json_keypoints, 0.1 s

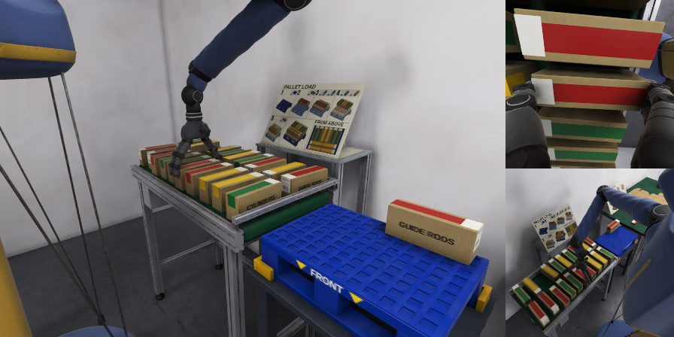R 498 -269 72, 0 0 -100, -91 42 0, 152, tips 0 -97 173, 15 100 172, -15 100 172. Base. Camera -343 -879 372, 87 39 -30, 41 -91 -2
{"arm": {"points": [497.5, -268.9, 191.9, 575.6, -305.3, 72.0, 419.6, -232.2, 71.9], "thumb": [0.0, -97.1, 173.0], "index": [15.2, 100.1, 172.1], "middle": [-15.2, 99.9, 172.0]}, "base": [0.0, 0.0, 0.000]}

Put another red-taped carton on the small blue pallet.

{"arm": {"points": [497.7, -268.2, 223.4, 576.1, -304.6, 103.6, 420.0, -231.6, 103.3], "thumb": [0.0, -64.5, 183.1], "index": [15.2, 75.0, 181.2], "middle": [-15.2, 73.8, 181.2]}}
